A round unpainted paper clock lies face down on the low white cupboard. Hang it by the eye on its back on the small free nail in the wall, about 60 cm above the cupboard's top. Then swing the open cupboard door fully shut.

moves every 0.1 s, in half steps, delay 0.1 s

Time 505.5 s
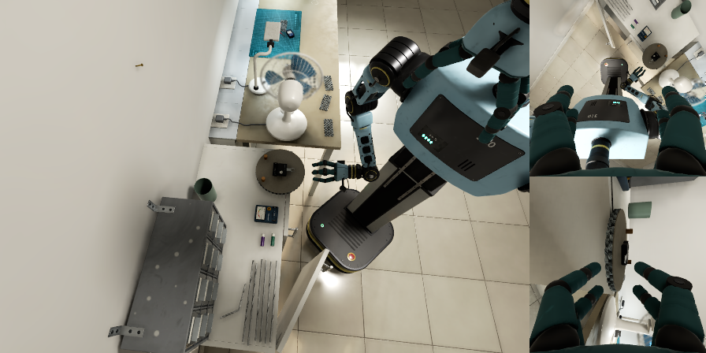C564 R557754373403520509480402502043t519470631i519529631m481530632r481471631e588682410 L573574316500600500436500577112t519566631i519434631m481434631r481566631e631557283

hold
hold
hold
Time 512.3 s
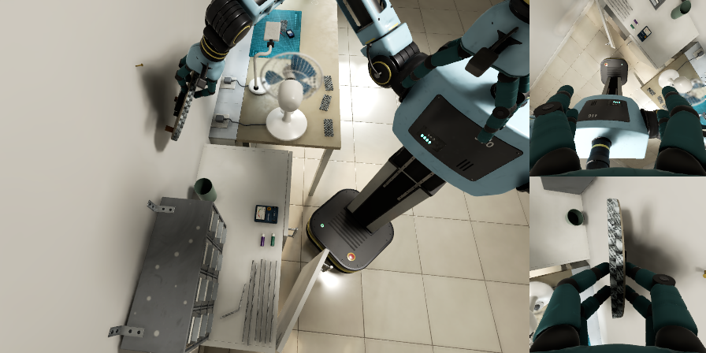C564 R455625373446584506416446508010t519484630i519511631m481511631r481485630e543578420 L573574316500600500436500577112t519566631i519434631m481434631r481566631e631557282

hold
hold
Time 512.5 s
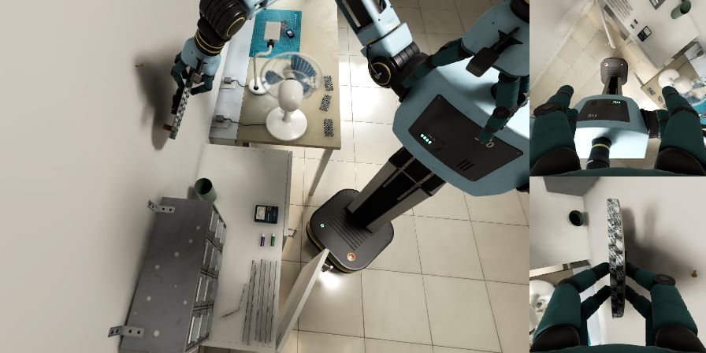C564 R454622373447585506416447508010t519484630i519511631m481511631r481485630e543577419 L573574316500600500436500577112t519566631i519434631m481434631r481566631e631557283

R504498499
hold
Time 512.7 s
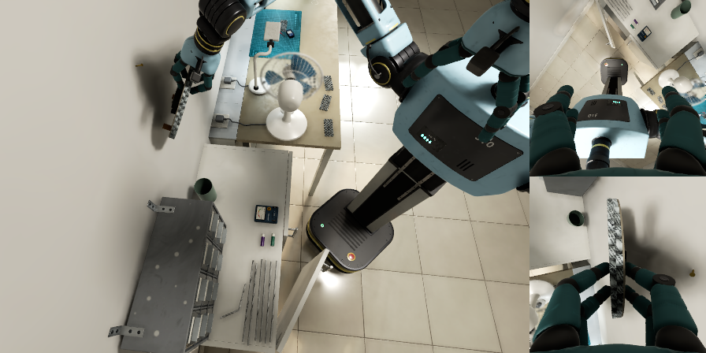C564 R454622373447585506416447508010t519484630i519511631m481511631r481484630e543577419 L573574316500600500436500577112t519566631i519434631m481434631r481566631e631557283

hold
hold
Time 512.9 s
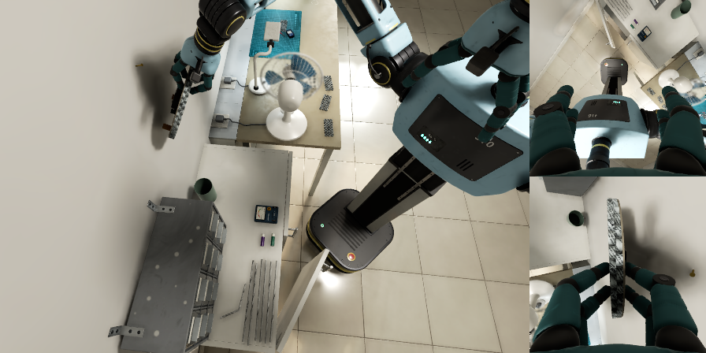C564 R454622373447585506416447508010t519484630i519511631m481511631r481484630e543577419 L573574316500600500436500577112t519566631i519434631m481434631r481566631e631557283

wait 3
R502484499500500500500t500510496i500481490m500481490r500517493
R499468498498500500500
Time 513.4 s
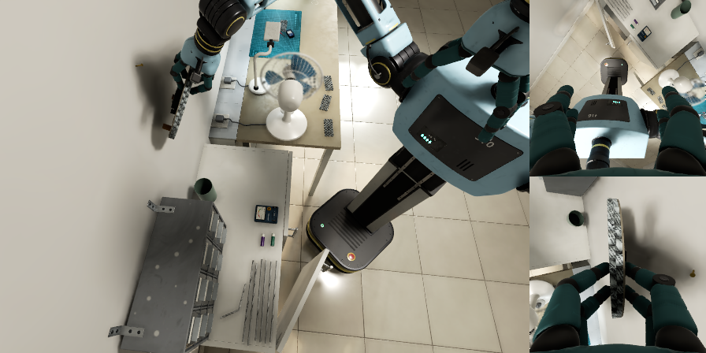C564 R454622373447585506416447508010t519484630i519511631m481511631r481484630e543577419 L573574316500600500436500577112t519566631i519434631m481434631r481566631e631557283

R491446496499500498500i500482490m500482491r500516494
R484430496499500498500t500509497i500482491
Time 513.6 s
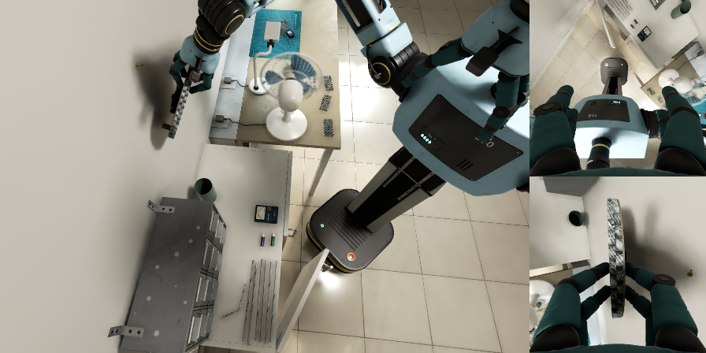C564 R454621373447585505416447508010t519484630i519511631m481511631r481484630e542577419 L573574316500600500436500577112t519566631i519434631m481434631r481566631e631557283

R478430497m500483492r500515495
R474442498i500483491
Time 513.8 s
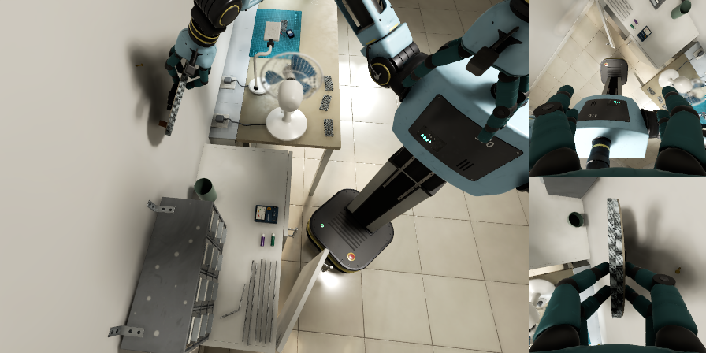C564 R452616373448585505415448509011t519484630i519511631m481511631r481484630e542576417 L573574316500600500436500577112t519566631i519434631m481434631r481566631e631557282

R473458500500500500500
R473468502
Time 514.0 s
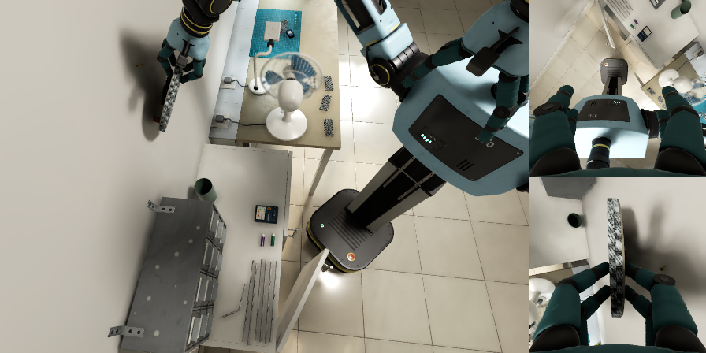C564 R449610373449586505415449509011t519484630i519511631m481511631r481484631e540575412 L573574316500600500436500577112t519566631i519434631m481434631r481566631e631557283

R475474502
R474476504
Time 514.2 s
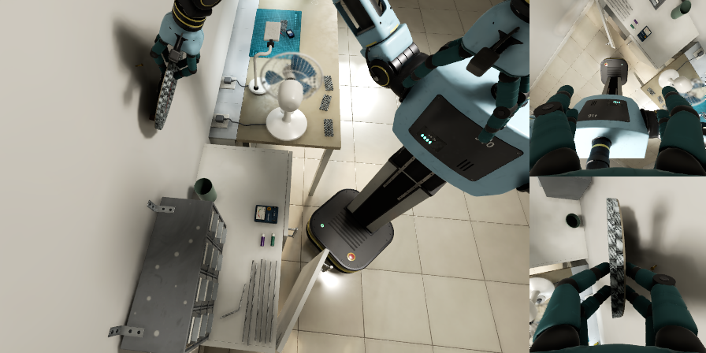C564 R448609373449586505414449509011t519484630i519511631m481511631r481484631e539574411 L573574316500600500436500577112t519566631i519434631m481434631r481566631e631557283

R475476502
R474478504
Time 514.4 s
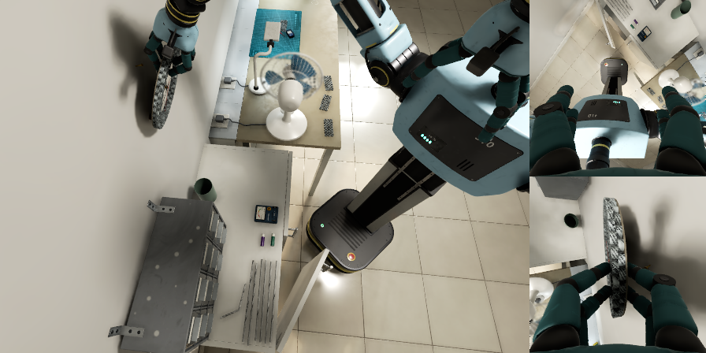C564 R445607373450586505414449509011t519485630i519512631m481511631r481484631e538574409 L573574316500600500436500577112t519566631i519434631m481434631r481566631e631557283

R473480502
R475482502
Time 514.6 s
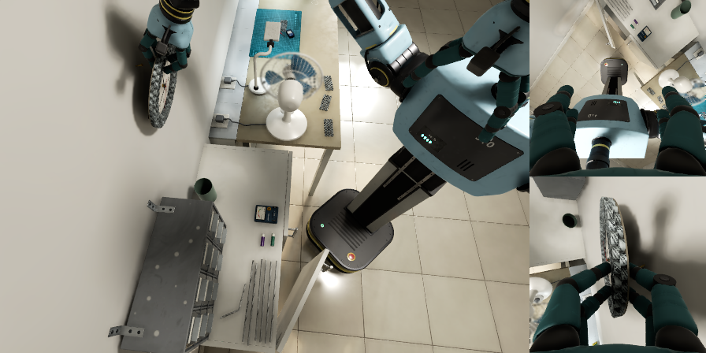C564 R443605373450586505414450509011t519485630i519512631m481512632r481485631e536575405 L573574316500600500436500577112t519566631i519434631m481434631r481566631e631557283

R479484501
R485488501
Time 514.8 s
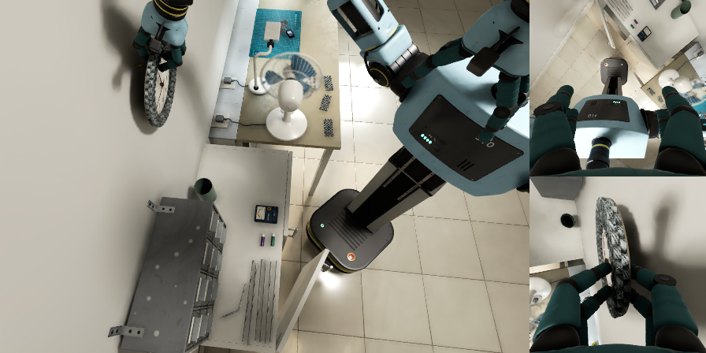C564 R440604373450586505414449509011t519485630i519512631m481512632r481485631e535575403 L573574316500600500436500577112t519566631i519434631m481434631r481566631e631557283

R494490501t500507498m500481490r500514495
hold
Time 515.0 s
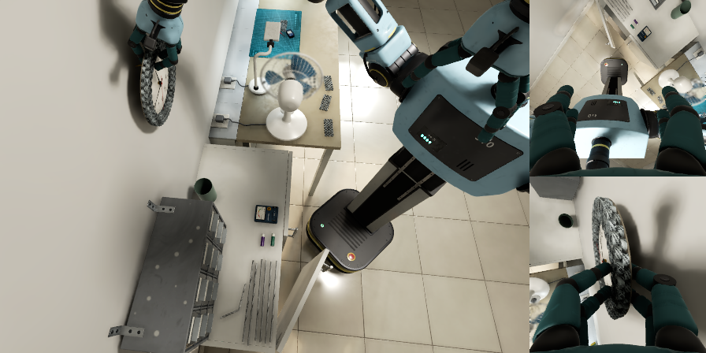C564 R439603374450586505414449509011t518485630i519512631m481511631r481485631e535575402 L573574316500600500436500577112t519566631i519434631m481434631r481566631e631557283

Rt500507498i500489495m500489495
Ri500492496
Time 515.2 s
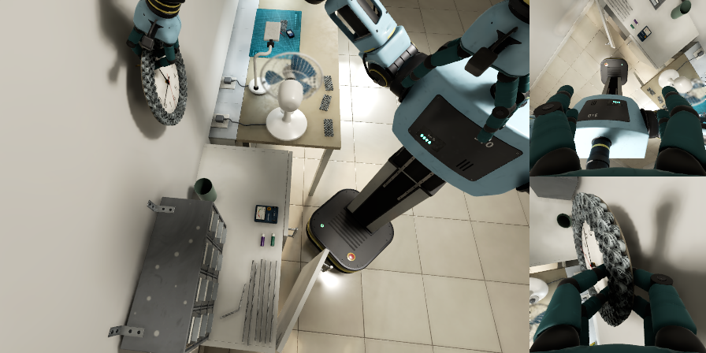C564 R438603374449586505414449509001t518487630i519504628m481505628r481488630e534575401 L573574316500600500436500577112t519566631i519434631m481434631r481566631e631557283

Rm500491496
hold
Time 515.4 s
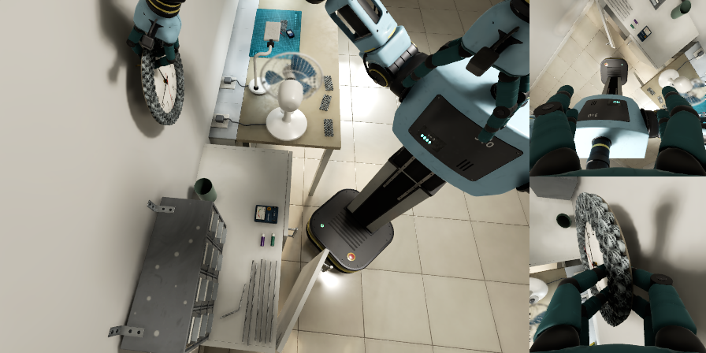C564 R438603374449586505415449509001t518487630i519505628m481505629r481488630e534575401 L573574316500600500436500577112t519566631i519434631m481434631r481566631e631557283

Rt500505498i500492497m500492496r500510496
R502500500t500504498i500493497r500509496
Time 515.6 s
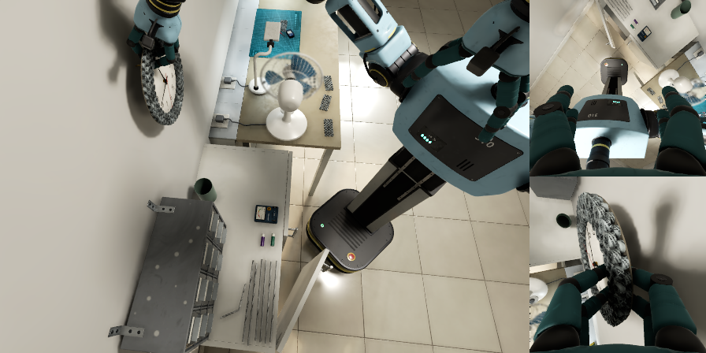C564 R438603374449586505415448509001t518488630i519505628m481505629r481488630e534575401 L573574316500600500436500577112t519566631i519434631m481434631r481566631e631557283

R502502500i500494498m500493497r500508497
R497506503502500500500t500503499m500494497
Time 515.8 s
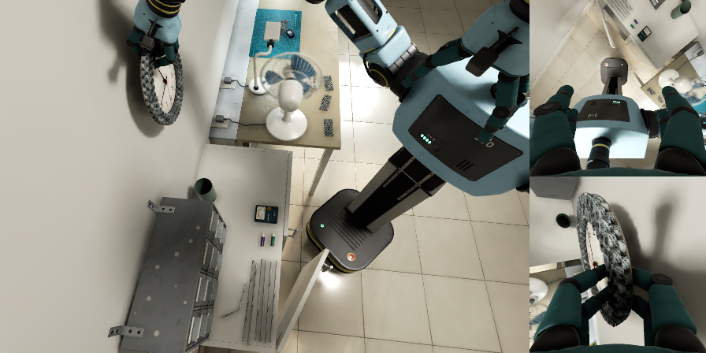C564 R438603374449586505415448509001t518487630i519505628m481505629r481488630e534575401 L573574316500600500436500577112t519566631i519434631m481434631r481566631e631557283

R493508502504500499500i500495498r500507497
R487508503m500494497
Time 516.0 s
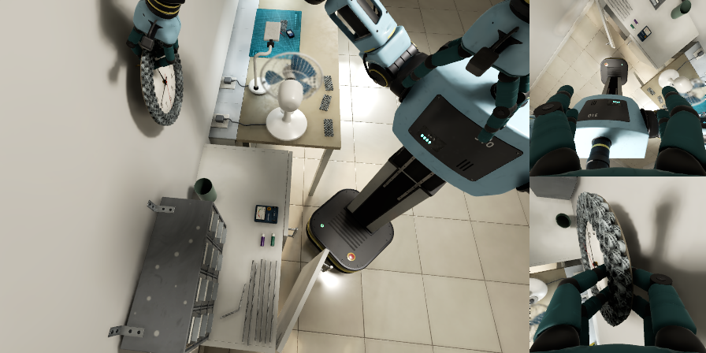C564 R438603374449586505415448509001t518487629i519505629m481505629r481488630e534576401 L573574316500600500436500577112t519566631i519434631m481434631r481566631e631557283

R485506503i500496498
R483504502m500495497
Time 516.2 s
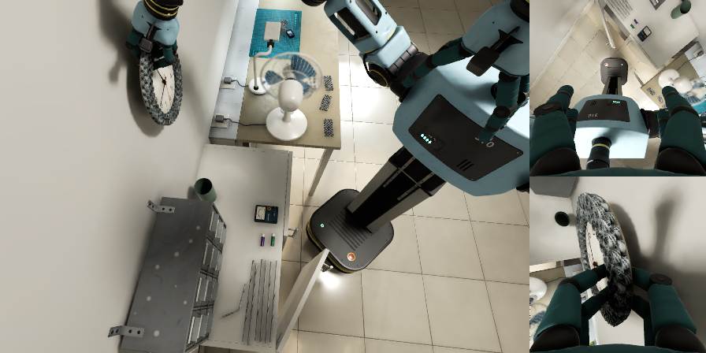C564 R436604374449586506414449508002t518487630i519505629m481505629r481488630e533576400 L573574316500600500436500577112t519566631i519434631m481434631r481566631e631557283

R485502503
R487502501
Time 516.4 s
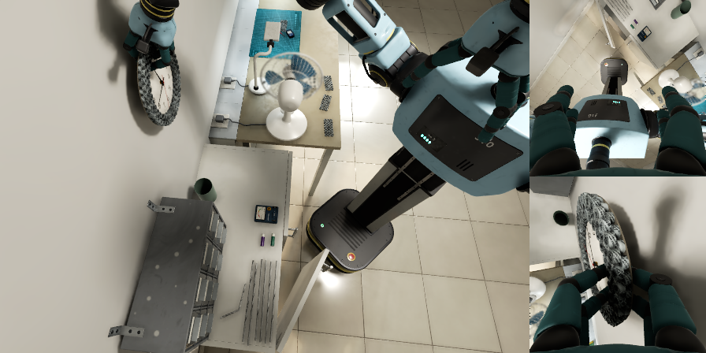C564 R434605374449586507414449508002t518487630i519505629m481505629r481488630e532577398 L573574316500600500436500577112t519566631i519434631m481434631r481566631e631557283

R489502502
R494504501
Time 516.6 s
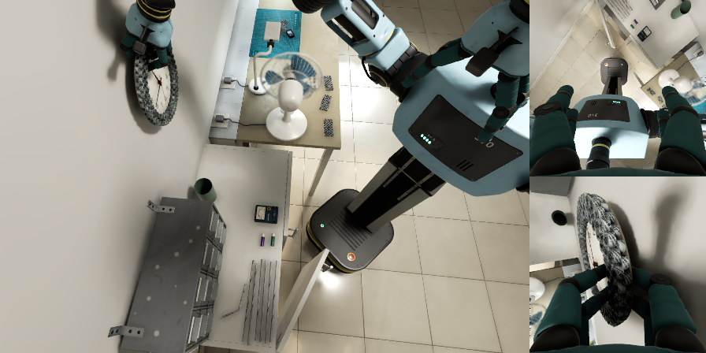C564 R433605375449586507414449508002t518487630i519505629m481506629r481488630e531578397 L573574316500600500436500577112t519566631i519434631m481434631r481566631e631557283

R498506500
R502506500
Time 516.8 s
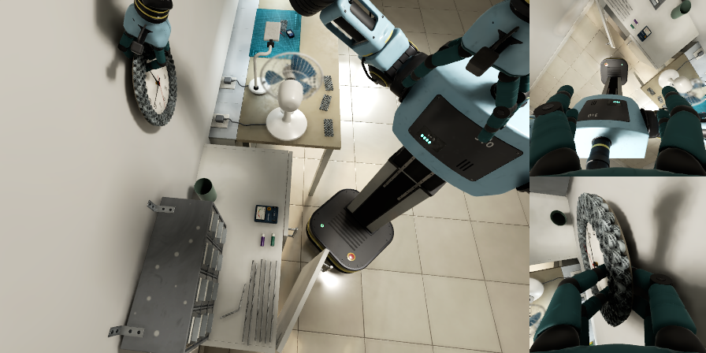C564 R432606375449586507414449508002t518487630i519505629m481506629r481488630e530579395 L573574316500600500436500577112t519566631i519434631m481434631r481566631e631557283

R504504501
R506502501
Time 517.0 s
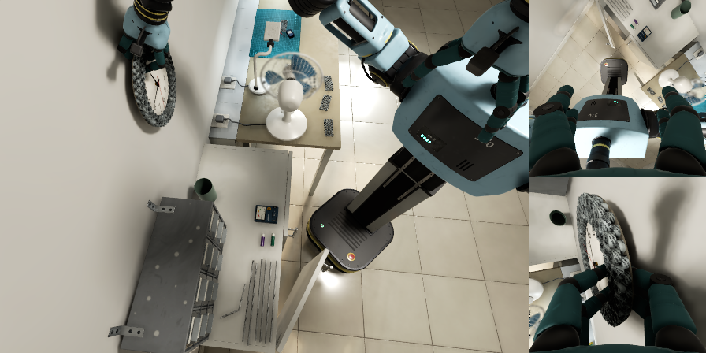C564 R431607374449586507414449508002t518487630i519505629m481506629r481488630e530579395 L573574316500600500436500577112t519566631i519434631m481434631r481566631e631557283

hold
hold
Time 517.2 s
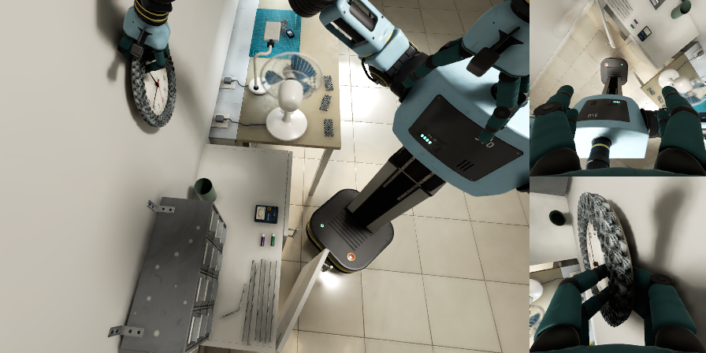C564 R431607374449586507414449508001t518488629i519505629m481506629r481489629e530579395 L573574316500600500436500577112t519566631i519434631m481434631r481566631e631557283

Rm500495498r500505498
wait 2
R506502501t500501500i500497499m500497499r500503499
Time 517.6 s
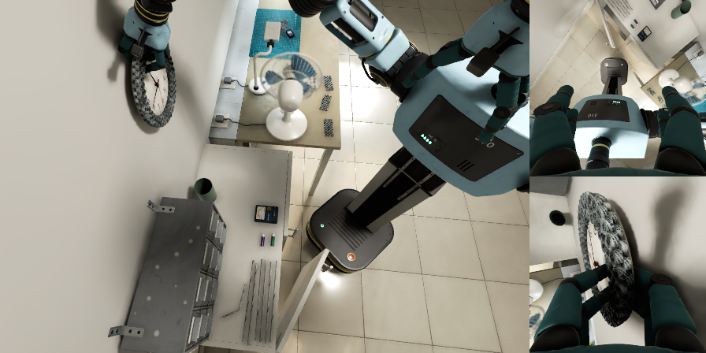C564 R431607375449586507414449508001t518489629i519506629m481506629r481489629e530579395 L573574316500600500436500577112t519566631i519434631m481434631r481566631e631557283

Rt500499500i500499500m500499500r500499500
Rt500497500i500502500m500502500r500498500
Rt500495501i500504500m500504500r500495501
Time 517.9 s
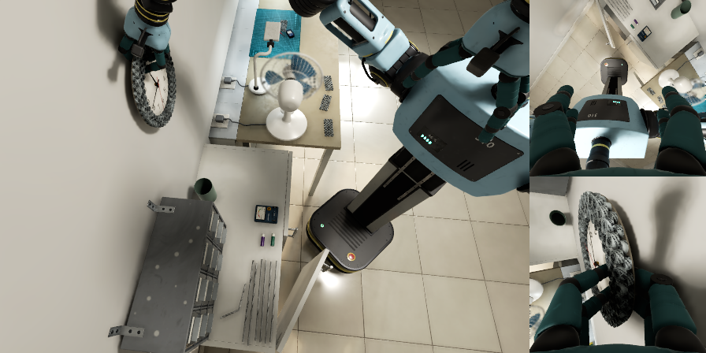C564 R431607375449586507414449508002t518489629i519506629m481507629r481489629e530579396 L573574316500600500436500577112t519566631i519434631m481434631r481566631e631557283

Rt500490501i500514500m500513500r500490501
Rt500492501i500514501m500514501r500490501
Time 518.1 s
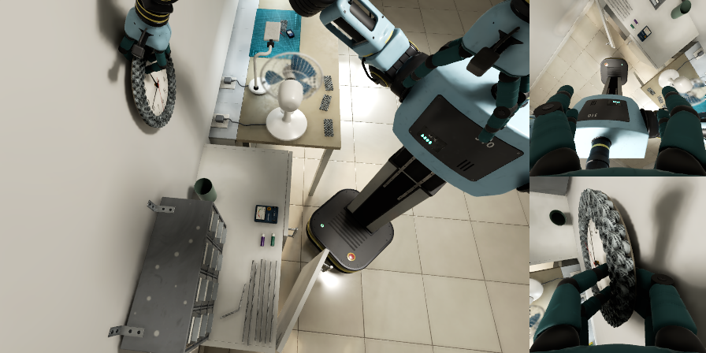C564 R431607375449586507414449508006t518486629i519508629m481508629r481487629e530579396 L573574316500600500436500577112t519566631i519434631m481434631r481566631e631557283

Rt500494501i500513501m500513501r500493501
Ri500512502m500512502r500496501
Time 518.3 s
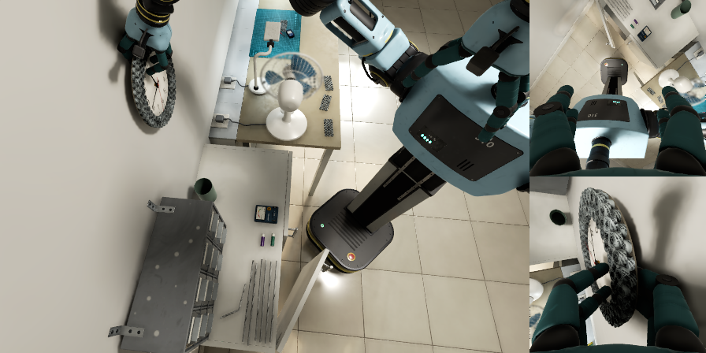C564 R432607375449586507415449508018t518480630i519514630m481514629r481481630e530579396 L573574316500600500436500577112t519566631i519434631m481434631r481566631e631557283

R500500498i500510501m500509501
Rt500499500m500508501
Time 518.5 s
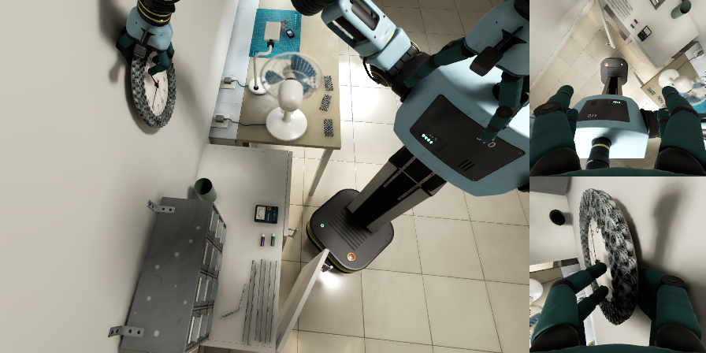C564 R432607375449586507415448508027t518478631i519521631m481521631r481478631e530579396 L574574316500600500436500577112t519566631i519434631m481434631r481566631e631557283

Ri500508501m500507501
R500498498m500507501
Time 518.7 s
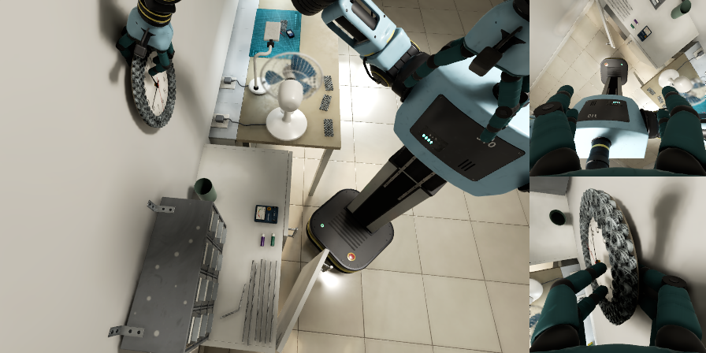C564 R432607375449586507415448508028t518478631i519522631m481522631r481478631e530579396 L574574316500600500436500577112t519566631i519434631m481434631r481566631e631557283

R502498499i500508501m500507501
R504498499
R504498499m500507501
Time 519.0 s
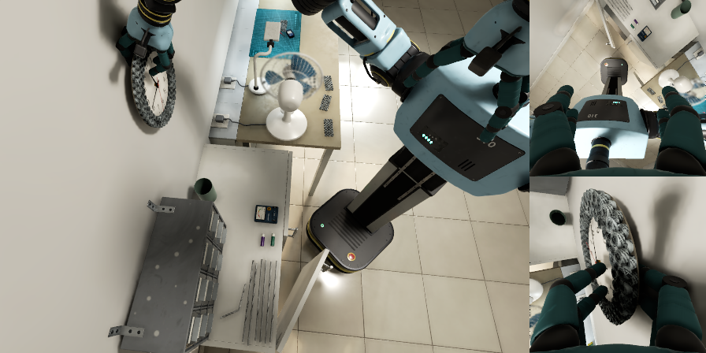C564 R433607375449586507415448508029t518477631i519522631m481523631r481478631e530579397 L573574316500600500436500577112t519566631i519434631m481434631r481566631e631557283

R507498498
R507498498
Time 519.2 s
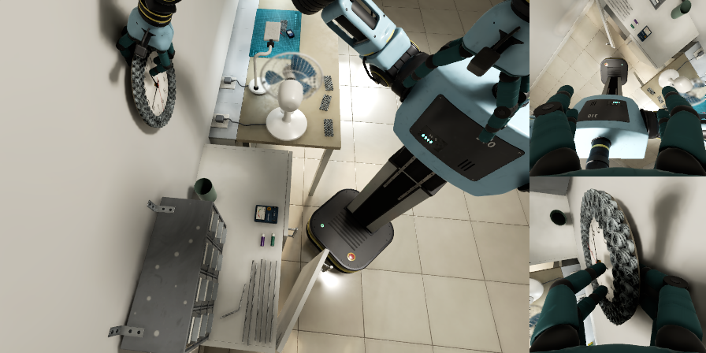C564 R433607375449586507415449508030t518477631i519523631m481524631r481478631e530579397 L573574316500600500436500577112t519566631i519434631m481434631r481566631e631557283

R509498498i500506501
R509492498
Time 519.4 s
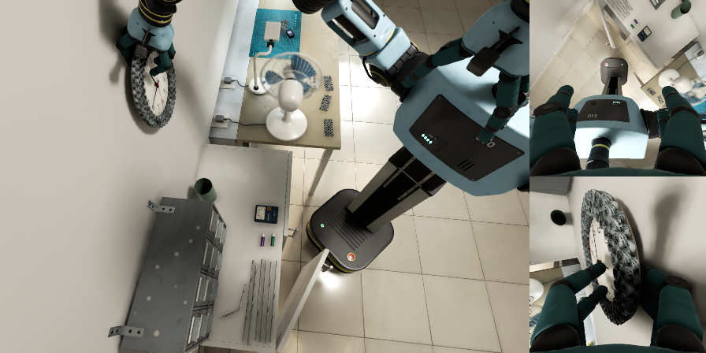C564 R433607375449586507415449508031t518477631i519525631m481525631r481478631e531579397 L573574316500600500436500577112t519566631i519434631m481434631r481566631e631557283

R506482499i500504501m500503501
R506466499500500502500i500503501
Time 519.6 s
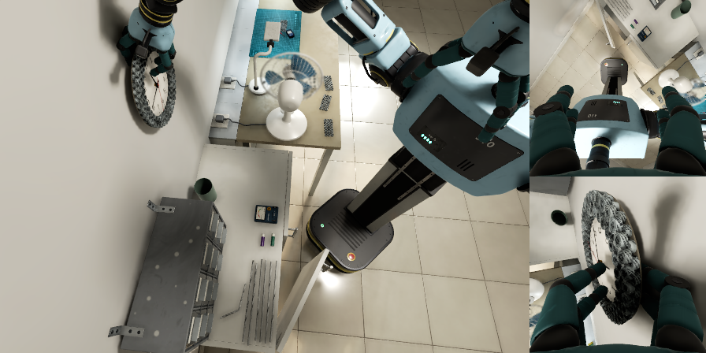C564 R433607374449586507414449508033t518477631i519526631m481526631r481478631e531578398 L573574316500600500436500577112t519566631i519434631m481434631r481566631e631557283

R506452499501500506500i500502501m500501501
R511440498501500513500i500501500m500500501
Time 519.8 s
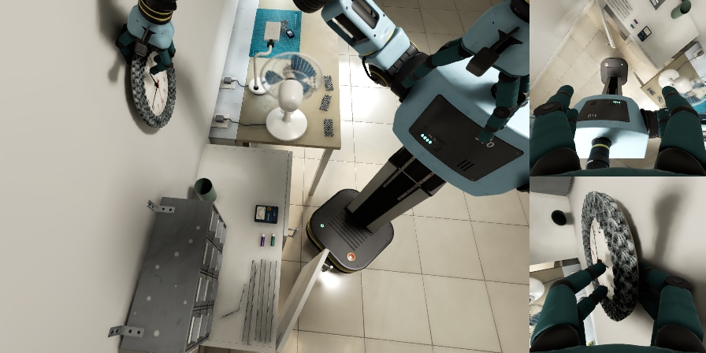C564 R433605375449586507414449508033t518477631i519527631m481527631r481478631e531578397 L573574316500600500436500577112t519566631i519434631m481434631r481566631e631557283

R519436498503500521500i500500501m500499500
R542440498502500525500i500498500m500497499e540472557
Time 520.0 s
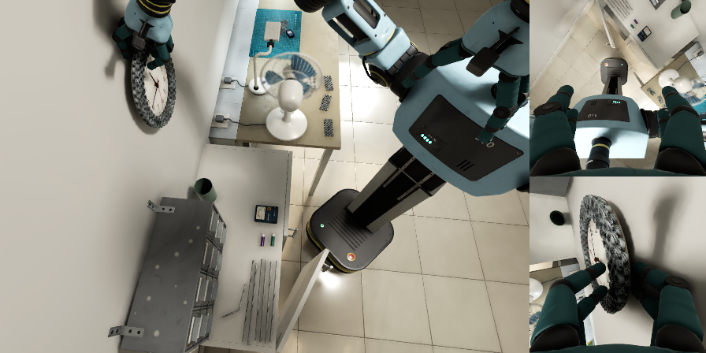C564 R434601374447585507416447508034t518477631i519527632m481527632r481478631e532577397 L573574316500600500436500577112t519566631i519434631m481434631r481566631e631557283

R574450493503500521500i500496499m500497499
R611464490501500515500t500487500i500509499m500510499r500486500
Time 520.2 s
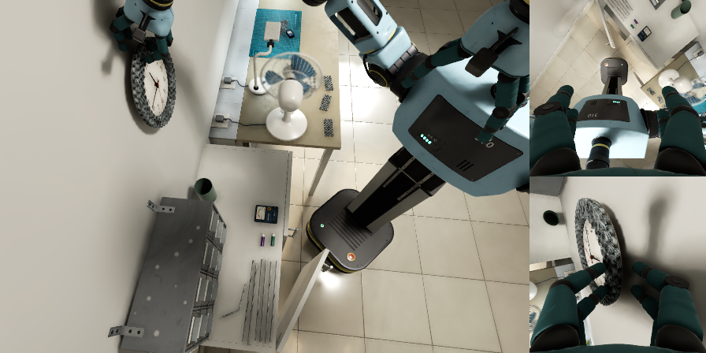C564 R436595374440580508420440507033t518477631i519527632m481526632r481478631e537573404 L573574316500600500436500577112t519566631i519434631m481434631r481566631e631557282

R643480487500500508500t500475500i500522499m500523499r500475500
R651492487m500522500r500476500
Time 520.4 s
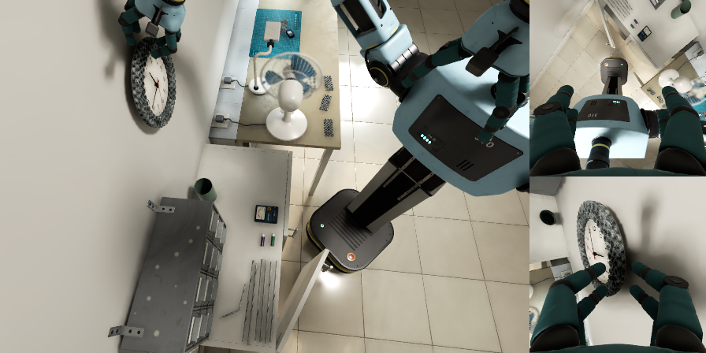C564 R442593374437578508423437507035t518475631i519526631m481526631r481476631e540572407 L573574316500600500436500577112t519566631i519434631m481434631r481566631e631557282

R637500487
R601502489
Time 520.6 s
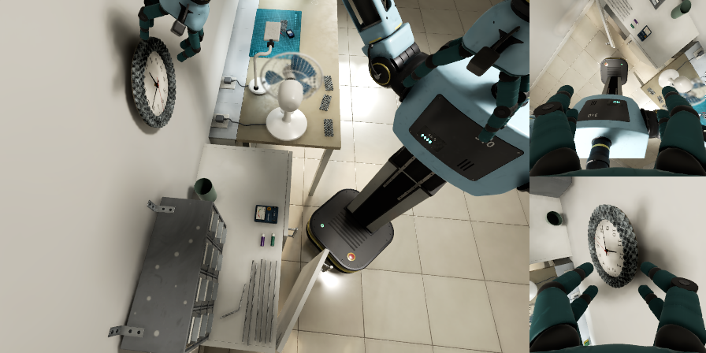C564 R454592373436576508424435507068t518457631i519541631m481542631r481459632e546571415 L573574316500600500436500577112t519566631i519434631m481434631r481566631e631557282

R559502494
R528502496r500499500
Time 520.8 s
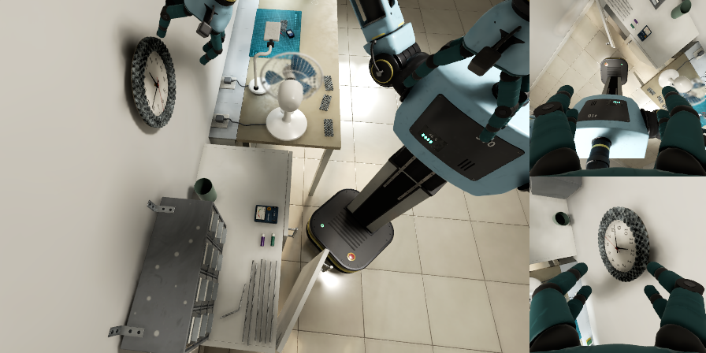C564 R463592372435576508424435507078t518453631i519547631m481547631r481453631e550571420 L574574316500600500436500577112t519566631i519434631m481434631r481566631e631557282

hold
R506500499
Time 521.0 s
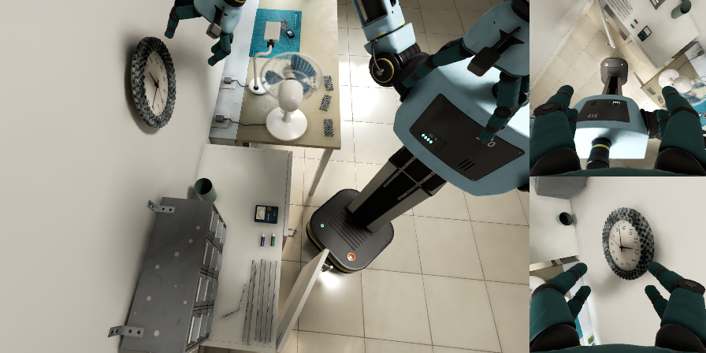C564 R466592371436576508424435507079t518452631i519547631m481548631r481452631e551571421 L573574316500600500436500577112t519566631i519434631m481434631r481566631e631557282

hold
hold
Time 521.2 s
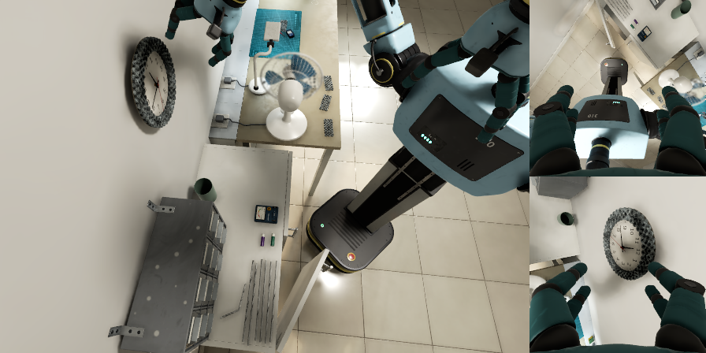C564 R466592371436577508424436507079t518452631i519547631m481548631r481452631e551571421 L573574316500600500436500577112t519566631i519434631m481434631r481566631e631557283

hold
L504500499
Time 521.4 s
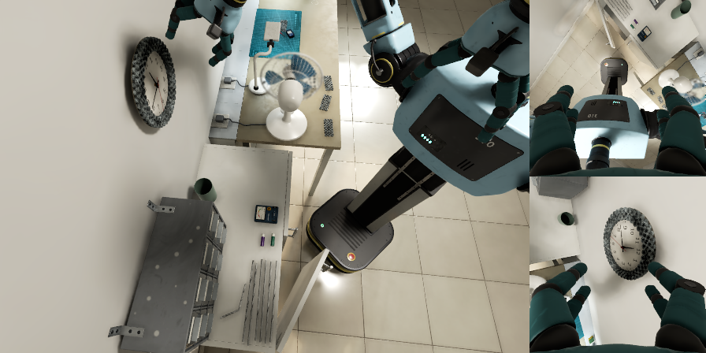C564 R466592371436577508424436507079t518452631i519548631m481548631r481452631e551571421 L573574316500600500436500577112t519566631i519434631m481434631r481566631e631557282

R504508499e500508498 L504510499e498510500
R504526499e500526498 L504526499e498528500
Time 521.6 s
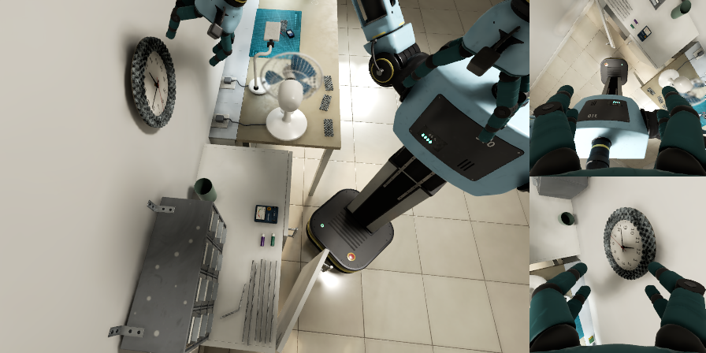C564 R466592371436577508424436507079t518452631i519548631m481548631r481452631e551571421 L573574316500600500436500577112t519566631i519434631m481434631r481566631e631557282

R504544499e500544500 L504546499e499544498
R504558501e498556501 L504560499e501554496
